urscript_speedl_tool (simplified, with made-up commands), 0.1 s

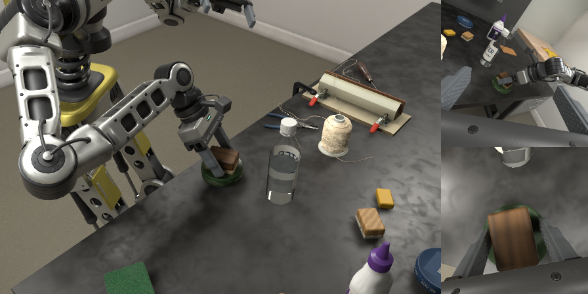R 11 607 707, 47 87 -16, -32 0 -95, 64. L 26 406 1008, 15 17 -97, -90 -38 -20, 110. Camera 649, 1 63 78, 100 -1 0

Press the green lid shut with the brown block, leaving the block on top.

right: speedl(in_tool([0.000, 0.000, 0.000, 0.00, 0.00, 0.00]), a=5)
right: rq_move(91)
left: speedl(in_tool([0.000, 0.000, 0.000, 0.00, 0.00, 0.00]), a=5)
left: rq_move(0)
